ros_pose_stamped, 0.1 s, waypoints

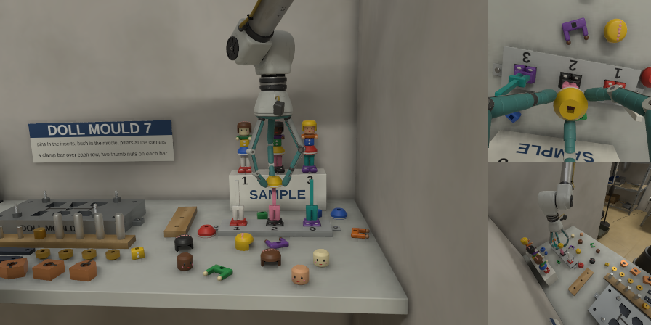R 327 -587 118, 0 1 -100, 62 79 1, 37, tips 0 -24 199, 23 13 199, -21 13 199. Base. Camera -541 -339 344, 96 -20 -20, -21 -98 -3
pose: {position: {x: 0.3268, y: -0.5867, z: 0.1176}, orientation: {x: 0.326, y: 0.945, z: 0.004, w: 0.001}}
gripper: {position: 0.0373}
thumb: {thumb_x: 0.0000, thumb_y: -0.0243, thumb_z: 0.1990}
index: {index_x: 0.0227, index_y: 0.0134, index_z: 0.1990}
middle: {middle_x: -0.0212, middle_y: 0.0125, middle_z: 0.1991}
base: {forward: 0.0000, left: 0.0000, turn_left: 0.000}

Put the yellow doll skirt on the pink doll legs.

pose: {position: {x: 0.3277, y: -0.5873, z: 0.0878}, orientation: {x: 0.325, y: 0.946, z: 0.003, w: 0.002}}
gripper: {position: 0.0225}
thumb: {thumb_x: 0.0000, thumb_y: -0.0183, thumb_z: 0.1977}
index: {index_x: 0.0150, index_y: 0.0086, index_z: 0.1971}
middle: {middle_x: -0.0135, middle_y: 0.0077, middle_z: 0.1972}
